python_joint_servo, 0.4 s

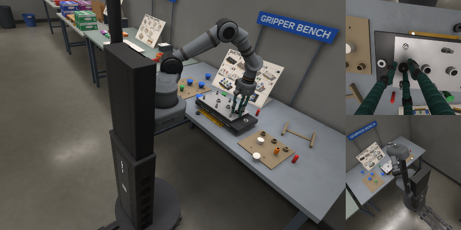R joints -41 73 47 92 -12 48 -93, 531 -116 84, 0 1 -100, -74 67 0, 37. Torso joints 781. Base. Camera -408 -629 748, 53 61 -59, 79 -60 8
arm.servo_j([-0.710, 1.271, 0.812, 1.602, -0.210, 0.846, -1.624])
arm.gripper.move(0.037)
torso.move(0.781)
base.move(0.000, 0.000, 0.000)

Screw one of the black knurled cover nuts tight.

arm.servo_j([-0.644, 1.196, 0.790, 1.650, -0.206, 0.822, -2.565])
